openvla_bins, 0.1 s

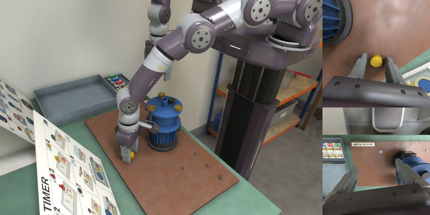R -15 -138 919, -4 82 57, 71 42 -56, 94. L -110 163 826, -4 82 57, -35 52 -78, 46. Base. Camera 639, 3 -82 -57

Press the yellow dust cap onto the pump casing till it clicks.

128 128 128 128 128 128 255 128 128 128 128 128 128 17 128 128 128
